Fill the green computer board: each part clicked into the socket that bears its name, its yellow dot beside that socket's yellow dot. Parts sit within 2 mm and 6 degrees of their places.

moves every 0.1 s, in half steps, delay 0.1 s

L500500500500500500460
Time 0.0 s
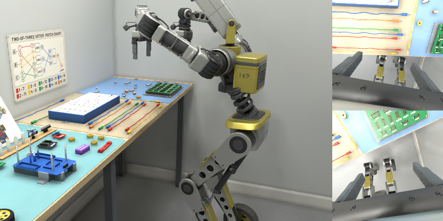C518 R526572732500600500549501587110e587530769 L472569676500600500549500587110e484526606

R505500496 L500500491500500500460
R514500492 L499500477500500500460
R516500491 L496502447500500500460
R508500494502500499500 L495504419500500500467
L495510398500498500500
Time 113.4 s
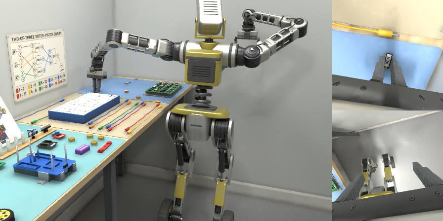C518 R618572749500600500595500469110e673530704 L398634750497600492407500537015e435549699

L505462502500508500500
L526446510500536500500
L550440520500566500500e513482475
L574452529498584501500e513486475
L590472537499590498500e508492483
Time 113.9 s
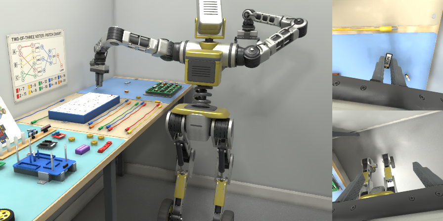C518 R618572749500600500595500469110e673530705 L404624752494600493420499560015e437545695

L598488540499594498500e504496494
L599496542500594500500e499502498
L601500541500594500500e494508511
L601500541499594498500e490510517
L601500541499594498500e487512525
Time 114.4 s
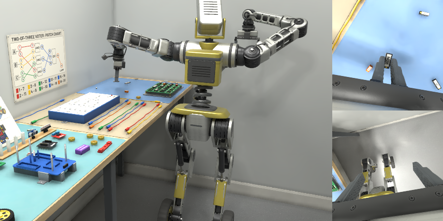C518 R618572749500600500595500469110e673530705 L429620762490600500494500600015e438544693

L603500540499594498500e485512535
L603502540499592498500e482514545
L603502540500592500500e481522556
L603500540500594500500e481528567
L603500540499594498500
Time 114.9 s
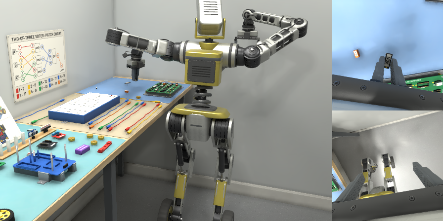C518 R618572749500600500595500469110e673530704 L457620773493600506573501569015e434548705

L602500538499594498500
L600502539502592499500
L591506534502582499500
L577510527500568500500
L547518519500546500500
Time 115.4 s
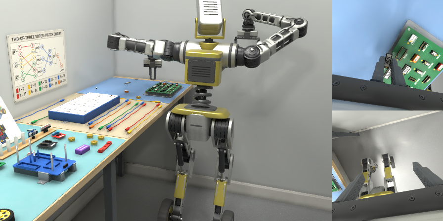C518 R618572749500600500595500469110e673530704 L484620783501600509600500491015e432558728

L523522507499524498500
L507514501
L500506500
hold
hold
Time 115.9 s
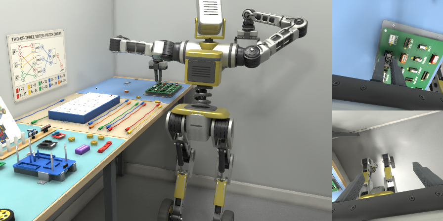C518 R618572749500600500595500469110e673530704 L491624785503600508595500468015e433561736

L500508500
L500516500
L499516498
L500512500
L500510500
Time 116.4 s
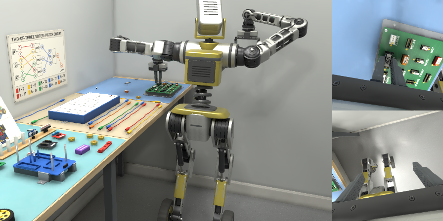C518 R618572749500600500595500469110e673530704 L490626785503600508595500469015e433561736

L500508500
L500506500
L500506500
L500506500
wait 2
L500514500
L500520500
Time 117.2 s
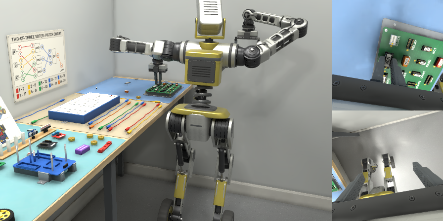C518 R618572749500600500595500469110e673530704 L490628785503600508595500469015e433562736

L500528500
L500532500
L500532500
L500530500
L500518500
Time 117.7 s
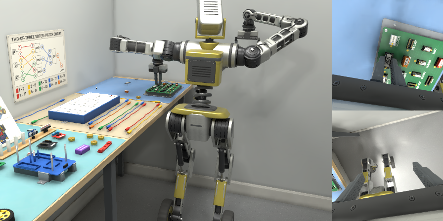C518 R618572749500600500595500469110e673530704 L491628785503599510595500469015e433561736

L500508500
L500502500
L500498500
L500496500
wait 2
L500500500500500500500
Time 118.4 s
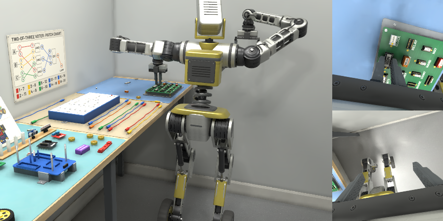C518 R618571749500600500595500469110e673530704 L490628785503600509595500469015e433562736

hold
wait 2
L500500500500500500510
L500500500500500500507
hold
hold
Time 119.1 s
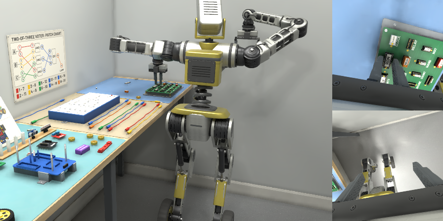C518 R618572749500600500595500469110e673530704 L490628785503600509595500469022e433561736

L500494500
L500478500498500501500
L491464510498496501514
L476462535498488501500
L457470560498478501500
L441484585496470502500
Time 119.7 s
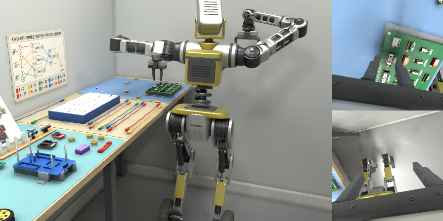C518 R618572749500600500595500469110e673530704 L488622788502600508596500473036e433561736

L431494598496466500500
L428500601496464500500
L428500601496462502500
L429500603496462502500
L429502603496464502500
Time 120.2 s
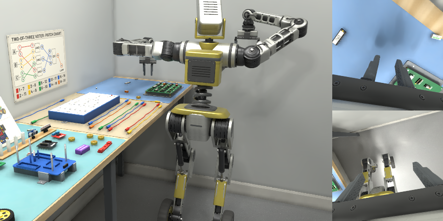C518 R618572749500600500595500469110e673530704 L471620813500600504600499504036e437568747

L430506600498464501500
L435514596498466501500
L443530584498468501500
L456542565498472501500
L474540535499482503500
